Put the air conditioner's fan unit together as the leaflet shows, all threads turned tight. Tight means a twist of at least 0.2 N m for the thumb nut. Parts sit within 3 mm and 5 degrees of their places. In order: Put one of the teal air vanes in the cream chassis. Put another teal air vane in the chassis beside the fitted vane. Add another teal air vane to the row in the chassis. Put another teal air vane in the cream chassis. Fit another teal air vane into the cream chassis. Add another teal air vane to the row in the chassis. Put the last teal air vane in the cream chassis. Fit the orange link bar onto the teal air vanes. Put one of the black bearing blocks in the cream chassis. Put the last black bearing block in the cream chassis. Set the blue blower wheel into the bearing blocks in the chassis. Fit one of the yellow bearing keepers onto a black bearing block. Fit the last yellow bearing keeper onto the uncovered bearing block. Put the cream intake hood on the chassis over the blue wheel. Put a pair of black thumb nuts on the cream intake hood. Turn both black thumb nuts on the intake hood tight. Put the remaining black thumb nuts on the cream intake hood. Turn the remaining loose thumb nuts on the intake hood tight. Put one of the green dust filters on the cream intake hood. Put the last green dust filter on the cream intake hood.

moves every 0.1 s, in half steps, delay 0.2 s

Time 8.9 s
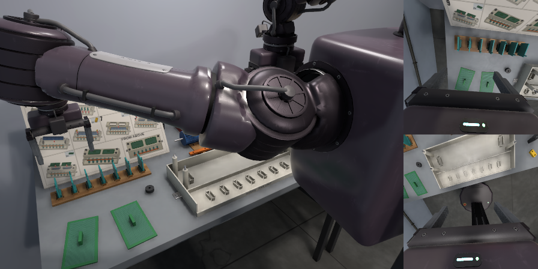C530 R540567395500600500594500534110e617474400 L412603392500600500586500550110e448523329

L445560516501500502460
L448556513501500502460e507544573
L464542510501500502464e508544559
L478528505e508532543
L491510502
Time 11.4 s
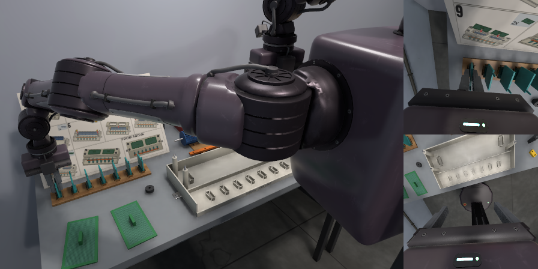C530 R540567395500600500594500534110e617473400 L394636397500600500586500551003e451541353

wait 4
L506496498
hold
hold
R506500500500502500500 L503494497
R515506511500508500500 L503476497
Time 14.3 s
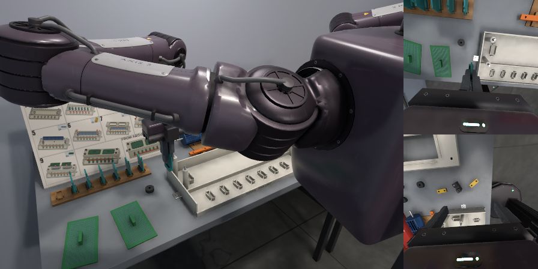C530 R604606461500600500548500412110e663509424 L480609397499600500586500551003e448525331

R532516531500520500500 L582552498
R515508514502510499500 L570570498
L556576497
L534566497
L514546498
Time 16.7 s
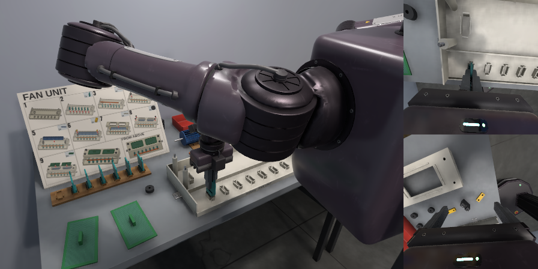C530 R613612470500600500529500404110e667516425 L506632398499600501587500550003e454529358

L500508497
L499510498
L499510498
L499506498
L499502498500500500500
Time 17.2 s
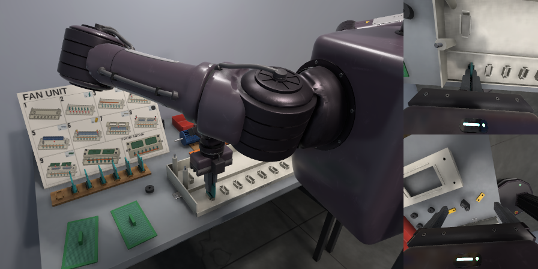C530 R614612470500600500529500404110e667516425 L506635398499600501587500550003e454530359

hold
hold
L499502498500500500513
hold
hold
L500500497
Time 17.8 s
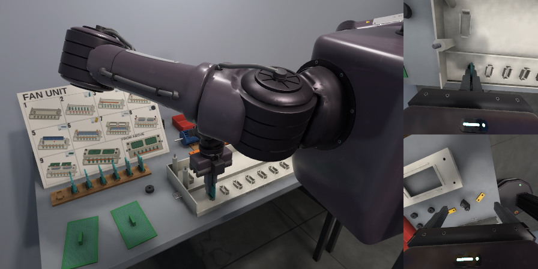C530 R614612470500600500529500404110e667516425 L506636398500600500587500550003e454530359

hold
hold
hold
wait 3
L502492499
L500474497
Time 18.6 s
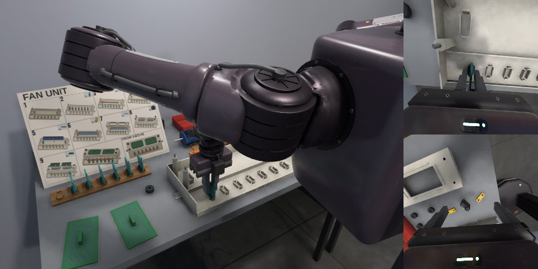C530 R613612470500600500529500404110e667516425 L506636398500600500587500550016e454531359

L496452498500498500508
L486428499500488500500
L467418499500470500500
L436432502500442500500
L409456502500420500500
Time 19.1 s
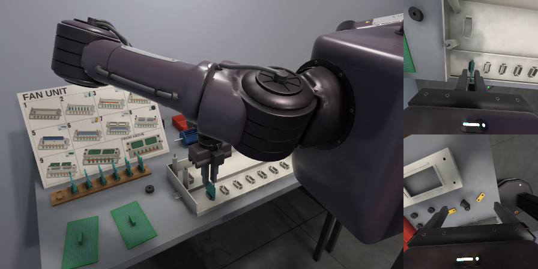C530 R614612470500600500529500404110e667516425 L505626398500600500585500553016e453526355

L396478502500410500500e485506436
L393492505500406500500e490508448
L393500505500406500500
L392506503498406501500
L392508503498406501500
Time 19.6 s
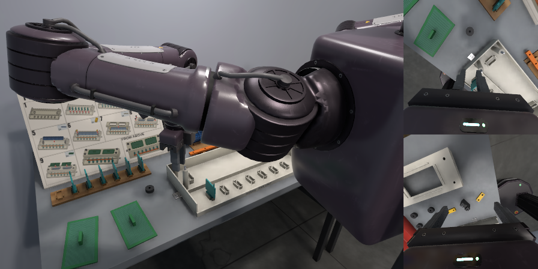C530 R613612470500600500529500404110e667517425 L481615399500600501526499596024e448526336

L392508503501404502500
L393508505501404502500e499506496
L395508504500406500500e501500510
L396506505501406502500e501500520
L395508504500406503500
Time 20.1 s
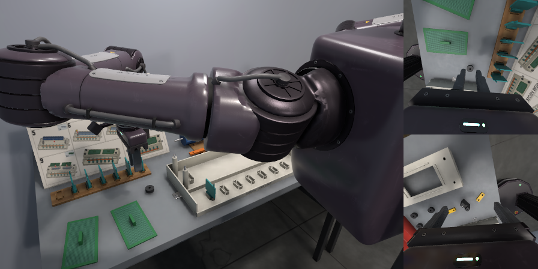C530 R613612470500600500529500404110e667516425 L450617400500600500439500579024e447530329

L392508503498406501500
L395508504500406500500
L398506504501406502500
L406504504500416503500
L429502503500436503500
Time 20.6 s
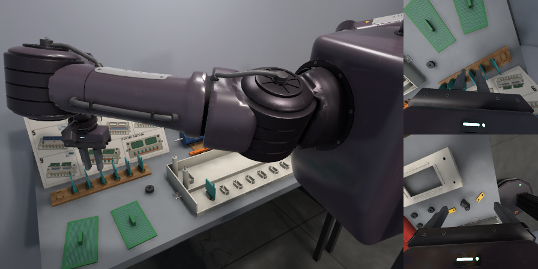C530 R613612470500600500529500404110e667516425 L421620402501600500400501500024e447532336

L457500503501460502500
L482498500501480502500
L497498497
hold
hold
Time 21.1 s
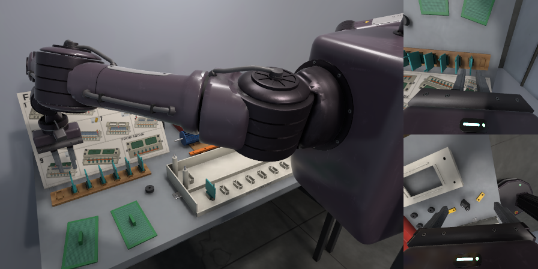C530 R613612470500600500529500404110e667516425 L404621403500600500414500449024e449535347

hold
hold
L504498499
hold
hold
L505514496
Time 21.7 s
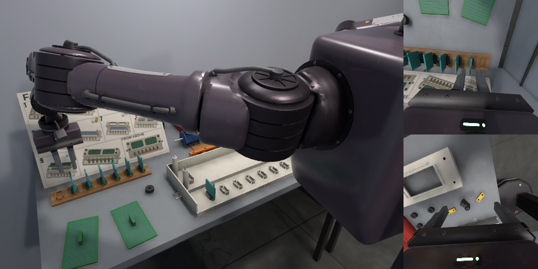C530 R613612470500600500529500404110e667516425 L404621403500600500414500450024e449535347

L506532495
L505544496
L503546497e507514518
L504542499
L503532497
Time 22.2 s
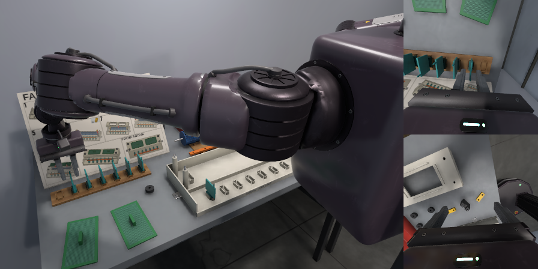C530 R613612470500600500529500404110e667516425 L404629403500600500414500449024e449537347

L503518497
hold
L503498497
L503498497500500500476
hold
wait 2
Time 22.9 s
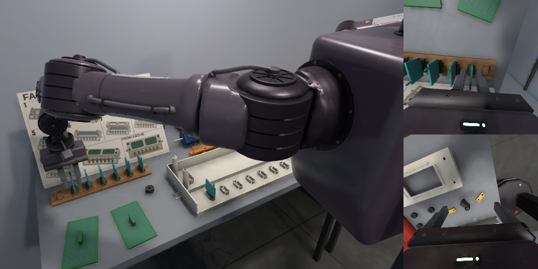C530 R613612470500600500529500404110e667516425 L404635403500600500414500449024e450540349

hold
hold
hold
hold
L503476497
L503450497
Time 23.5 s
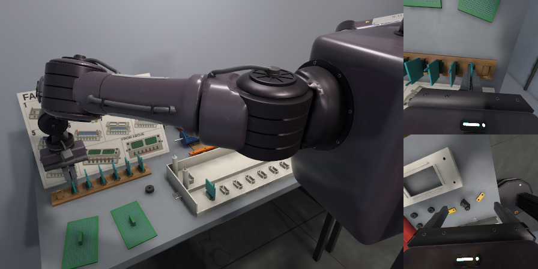C530 R613612470500600500529500404110e667516425 L404635403500600500414500450003e450540349

L509424498500504500500
L520408499500514500500
L551422498500538500500
L585448498499564498500
L602470499499580498500
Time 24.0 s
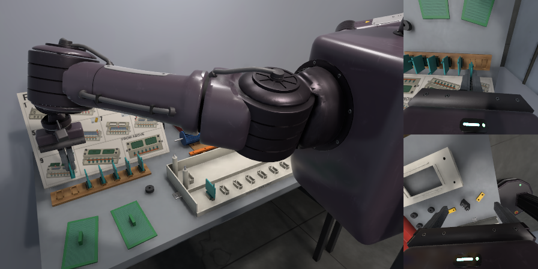C530 R613612470500600500529500404110e667516425 L407618403500600501410500457003e449533344

L611482500500586500500e498486470
L612490498500586500500
L612490498499586498500
L611490500499586498500e501488502
L609490501500586500500e504476507
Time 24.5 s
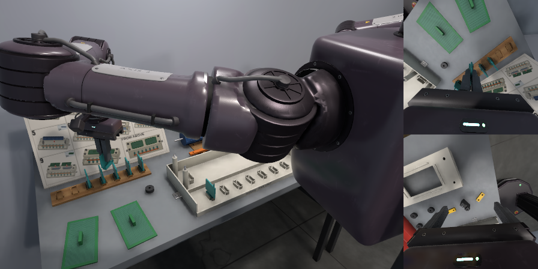C530 R613612470500600500529500404110e667517425 L435612403499600500406499533003e447529332

L611490500499588498500
L612488498499588498500
L612488501500586497500
L609490501500586497500e510478539
L609494501500586500500e513474549
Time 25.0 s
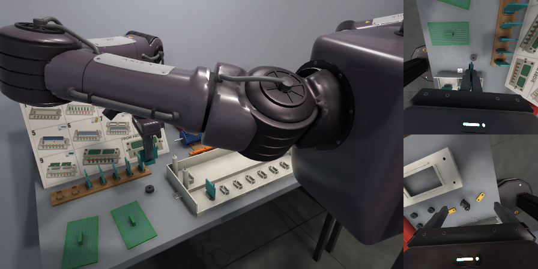C530 R613612470500600500529500404110e667517425 L466609403499600500462500593003e448525333

L609498498500586500500e517476557
L609508498500586497500e521482564
L605518499499584498500e526484573
L602532499499580498500e532494583
L597544499500576497500e538502584
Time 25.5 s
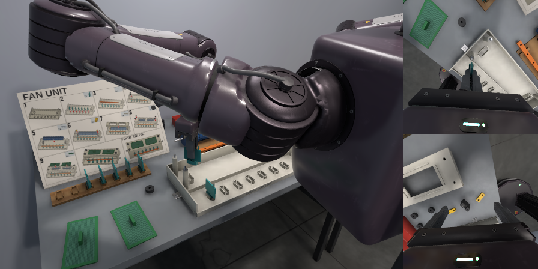C530 R613612470500600500529500404110e667516425 L496610403499600500543501590003e452519346

L578558499502562499500e533520575
L557570499502546499500e529538565
L530562498502524499500e517538541
L507546499
L499524498
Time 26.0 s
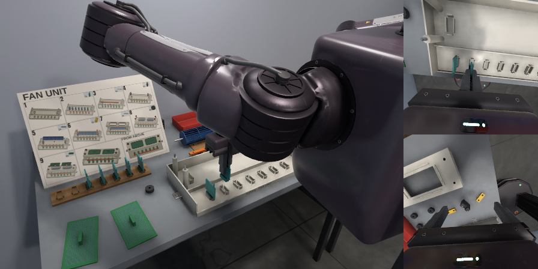C530 R614612470500600500529500404110e667516425 L518625404500600499586501551003e461522368

L497506497500500500500
hold
L500498497
L500500497
L499504498
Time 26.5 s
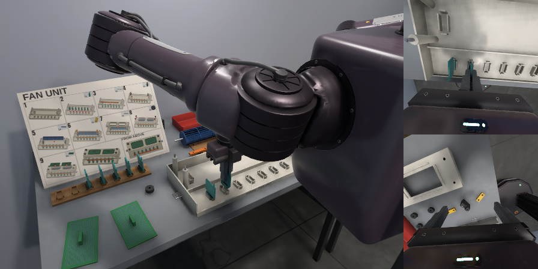C530 R614612470500600500529500404110e667516425 L518630403500600500587500550003e462526370

L497508500
L499510498
L499510498502500499500
L499510498
L499510498
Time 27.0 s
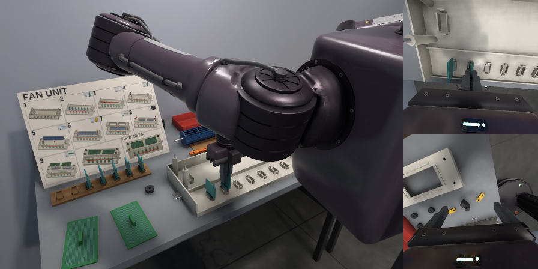C530 R614612470500600500529500404110e667516425 L518632404500600500587500550003e462527371

L500510497
L500510497
L500508497
L500508497
L500506497
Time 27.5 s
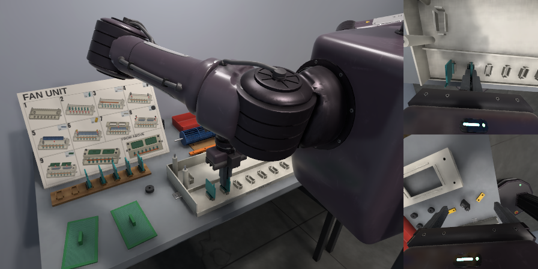C530 R614612470500600500529500404110e667516425 L518635404500600500587500550003e462529371

hold
hold
L499500498
hold
hold
hold
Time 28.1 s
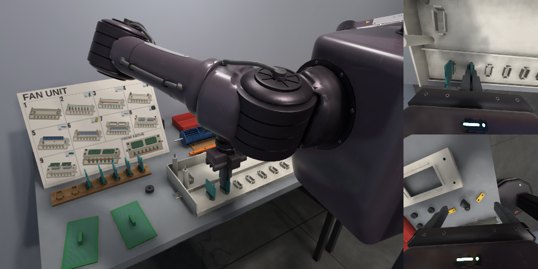C530 R614612470500600500529500404110e667516425 L518635404500600500587500550003e462529371

hold
hold
hold
hold
L500498497500500500513
L500500497
L500502497
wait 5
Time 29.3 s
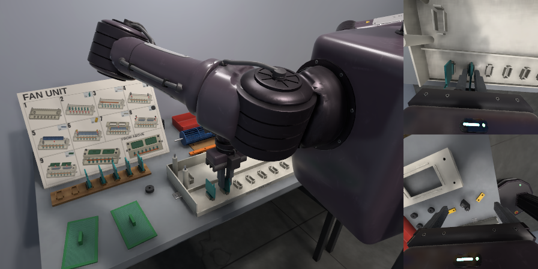C530 R614612470500600500529500404110e667516425 L518636404500600500587500550016e462530371

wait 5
L499486498
L499466498500498500508
L493442498
L479420497
L449426499
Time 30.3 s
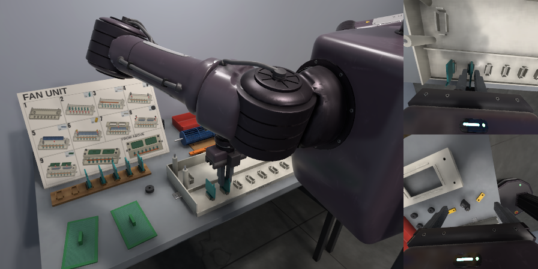C530 R614612470500600500529500404110e667516425 L517632404500600500586500551016e462528370

L416448501
L398468501e467488425
L392480501e474492430
L392488503
L392494503
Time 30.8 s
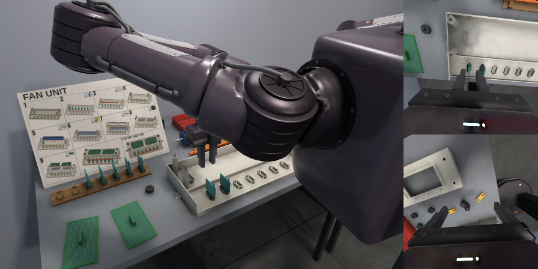C530 R614612470500600500529500404110e667516425 L501616404500600500586500551024e454521353

L391500502
L391506502
L391510502
L393512502e498504491
L393512502
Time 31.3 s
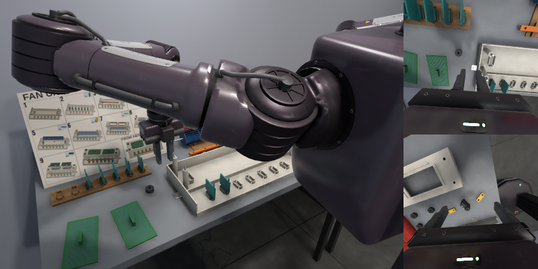C530 R613612470500600500529500404110e667516425 L470615406501600500586500551024e449524338

L392508503
L393510502
L393510502
L395510504
L398508504
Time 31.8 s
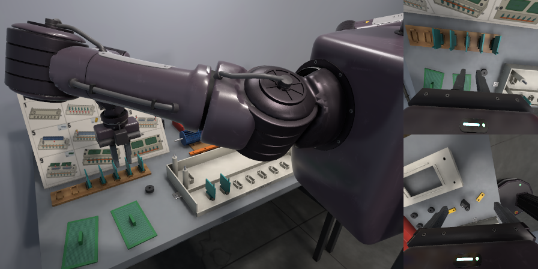C530 R613612470500600500529500404110e667516425 L440619406501600500586500551024e448525337

L415506502501500502500
L439504500
L466502500
L489498499
hold
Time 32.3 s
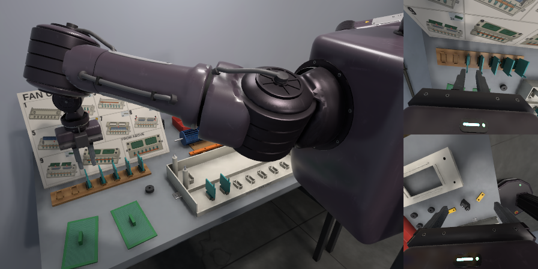C530 R613612470500600500529500404110e667516425 L415622407501600500586500551024e450528346

hold
L502500499
L503516500e501518510
L503532500e499532511
L500542497
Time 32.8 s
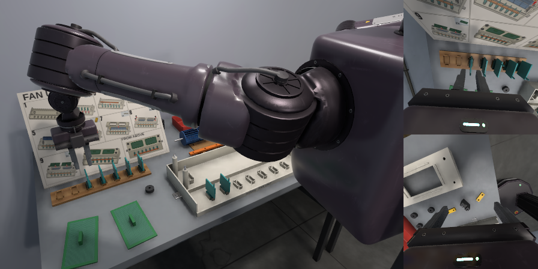C530 R613612470500600500529500404110e667516425 L413622408500600500586500551024e450528347

L500544497
L503540500
L504534499e500526513
L503518497e499522508
L502504496
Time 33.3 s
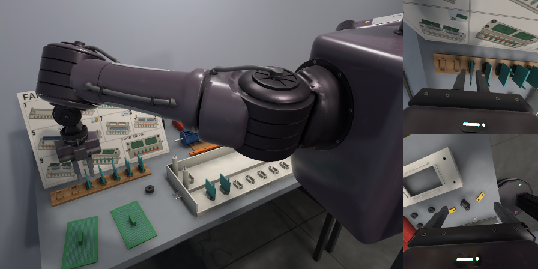C530 R613612470500600500529500404110e667516425 L413633408500600500586500551024e450535349

hold
L503498497500500500476
hold
L502498499
hold
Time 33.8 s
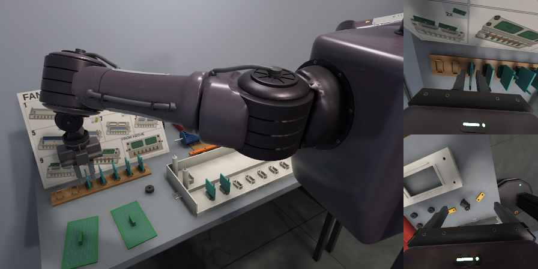C530 R613612470500600500529500404110e667516425 L413636408500600500586500551024e450537349

hold
hold
hold
hold
L503476497
L504450499
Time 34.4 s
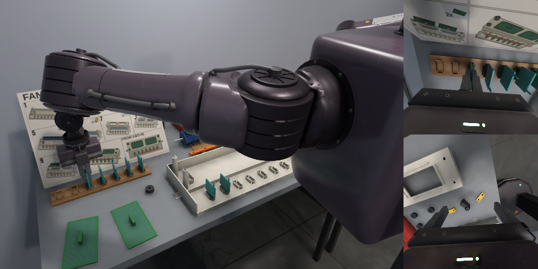C530 R613612470500600500529500404110e667516425 L413636408500600500586500551003e450537349

L510424499
L521408497
L554422498
L587448499
L603472501
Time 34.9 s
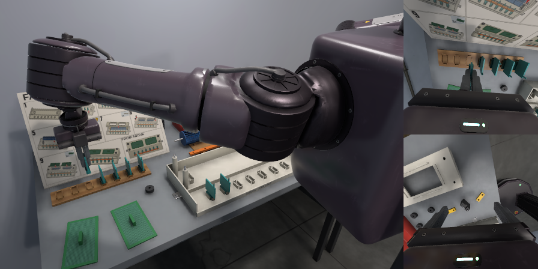C530 R613612470500600500529500404110e667516425 L416619408500600501586500551003e449531344

L609484501e500484484
L612488501e502480493
L612488501e503486503
L611490500e504486510
L611490500e507478520
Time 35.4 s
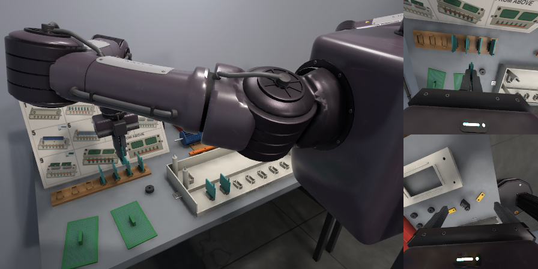C530 R613612470500600500529500404110e667516425 L445612409499600500586500551003e448527336

L611490500e509478529
L610488502e511482538
L609490501e518472545
L609494501e522470553
L609500501
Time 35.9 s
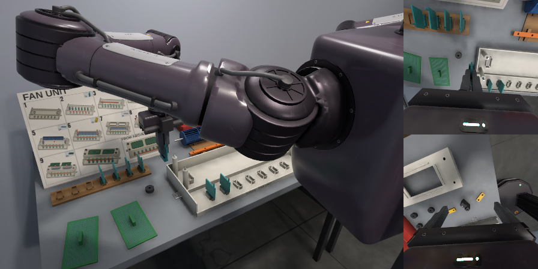C530 R613612470500600500529500404110e667516425 L476610409500600500586500551003e450522341

L609510501
L608518499
L606524501
L606526501e549502582
L602530499
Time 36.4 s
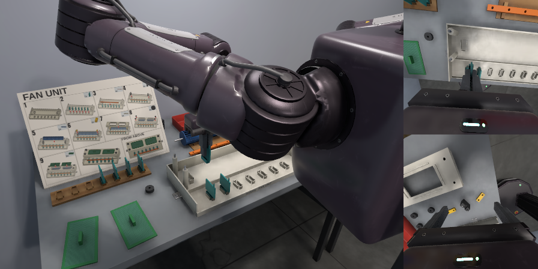C530 R613612470500600500529500404110e667516425 L506612410500600500586500551003e456518358

L582546500
L558564500
L530562498500500500500
L507548496
L497524497e498524504
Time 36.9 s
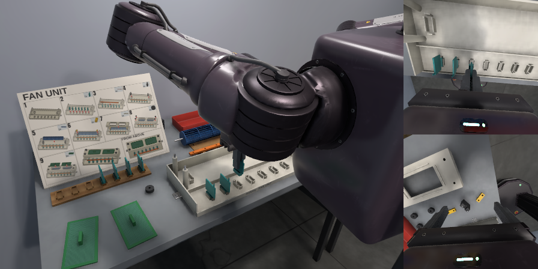C530 R614612470500600500529500404110e667516425 L528626410500600499586500551003e469523378

L497506497
hold
hold
hold
hold
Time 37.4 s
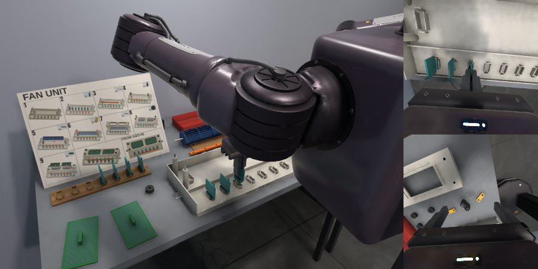C530 R614612470500600500529500404110e667516425 L528630410500600500586500551003e470528380

L496500498
hold
hold
hold
L497500497
L499506496
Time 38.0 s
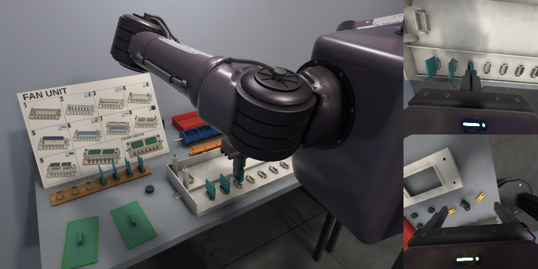C530 R614612470500600500529500404110e667516425 L528630410500600500586500551003e470528380

L500510497
L499510498
L499508498502500499500
L500510497
L499510496
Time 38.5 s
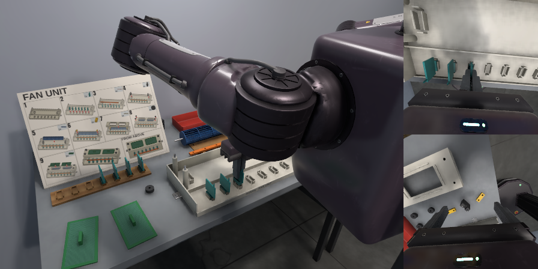C530 R614612470500600500529500404110e667516425 L528633410500600500586500551003e470529380

L499510498
L499510498
L499510498
L499506498
hold
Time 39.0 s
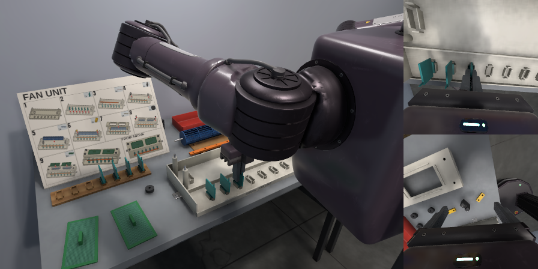C530 R614612470500600500529500404110e667516425 L528636410500600500586500551003e470531380

hold
L499500498
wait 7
L499500498500500500513
hold
L499502498
hold
hold
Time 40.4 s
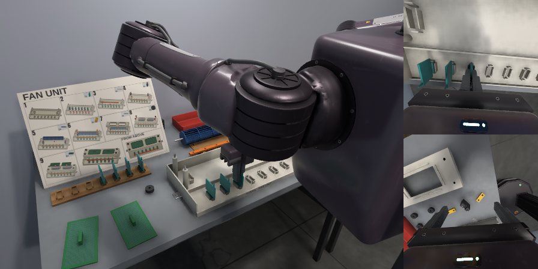C530 R614612470500600500529500404110e667516425 L528636410500600500586500551003e470531380

hold
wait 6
L500494497
L500478497
L497460497500500500508
L489436496
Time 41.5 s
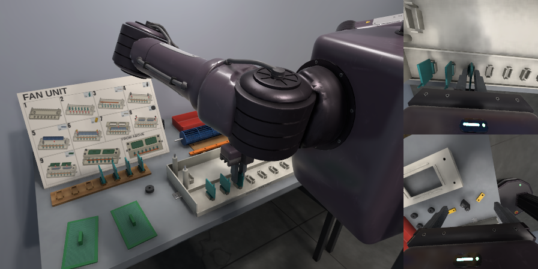C530 R614612470500600500529500404110e667516425 L528636410500600500586500551016e470531380

L476422497
L443440499
L413466501
L399478500500500500500e458484433
L398480501
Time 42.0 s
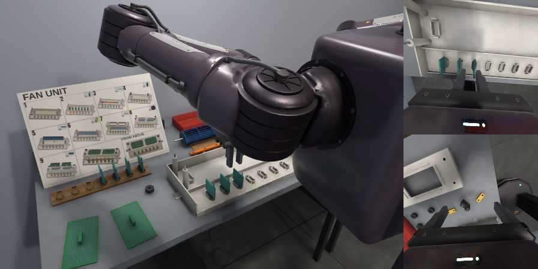C530 R614612470500600500529500404110e667516425 L522620410500600500586500550024e464523372

L399482500
L401486498
L401490501
L398498501
L398504501e487504464
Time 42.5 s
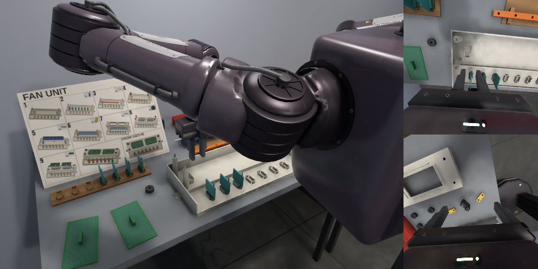C530 R613612470500600500529500404110e667517425 L494615411501600500586499550024e454522353

L398508501
L401508501
L401510501
L401510501
L401510501
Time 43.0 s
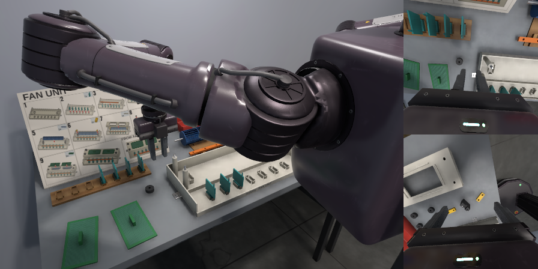C530 R613612470500600500529500404110e667517425 L466616412501600500586499550024e450524343

L401512501e502502511
L402512503e504502520
L406508502e507500526
L413508501e506510529
L435506501501500502500e504520526
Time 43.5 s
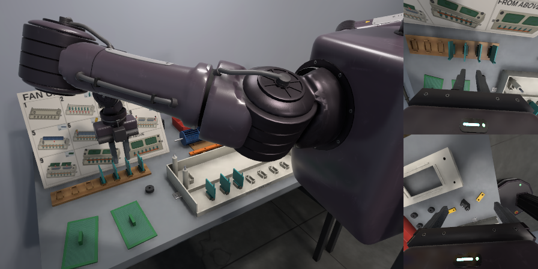C530 R613612470500600500529500404110e667516425 L437620413501600500586500550024e450526343

L459504498
L483500499
L497498500
hold
hold
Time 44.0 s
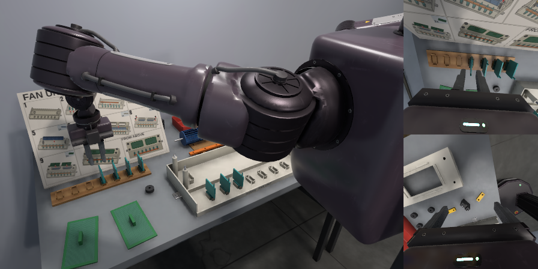C530 R613612470500600500529500404110e667516425 L422622413500600500586500550024e450528348

hold
hold
L503496497
hold
L503498497
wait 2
